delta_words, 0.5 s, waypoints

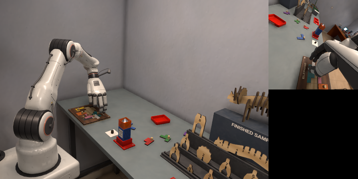R -179 608 1280, 5 100 -1, 36 -2 -93, 25, tips 22 44 177, 34 89 178, 9 90 178, -14 57 94, -30 56 85. Base. Camera 665, 2 34 94, 100 -5 0

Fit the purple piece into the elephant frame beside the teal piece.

R right 181 up 8 near 68 tipnear 1 ccw 21 tipleft 1 close 1t500499500i500500500m500500500r499501499l500500500 B500500500
